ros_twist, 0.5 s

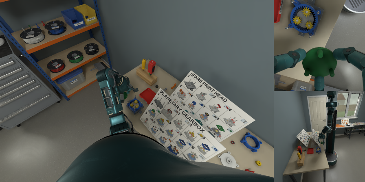R 525 -28 204, 3 1 -100, -33 94 0, 53, tips 0 -34 153, 30 18 152, -30 18 152. Base. Camera 100 -17 856, 55 -13 -82, -23 -97 0

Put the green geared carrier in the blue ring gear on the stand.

twist: {linear: {x: 0.003, y: -0.122, z: -0.084}, angular: {x: 0.03, y: 0.04, z: -0.62}}
gripper: {position: 0.038}
thumb: {thumb_x: 0.000, thumb_y: 0.000, thumb_z: 0.000}
index: {index_x: 0.000, index_y: 0.000, index_z: 0.000}
middle: {middle_x: 0.000, middle_y: 0.000, middle_z: 0.000}
cmd_vel: {linear: {x: 0.000, y: 0.000}, angular: {z: 0.000}}
